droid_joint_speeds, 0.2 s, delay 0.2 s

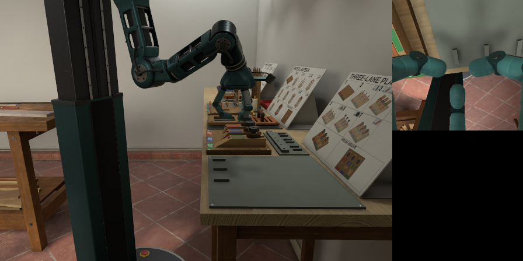R joints 5 5 113 41 -104 117, 413 41 137, 1 1 -100, -28 -96 -1, 29, tips 0 -23 136, 20 11 136, -20 11 137. Torso joints 841. Base. Camera 633 -725 321, -40 88 -26, 91 42 -1

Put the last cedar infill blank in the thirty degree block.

[0.03, 0.00, 0.00, 0.02, 0.00, -0.02, 0.80, 0.000, 0.000, 0.000, 0.000, 0.000, 0.000, 0.000, 0.000, 0.000, 0.000, 0.000, 0.000, 0.00]
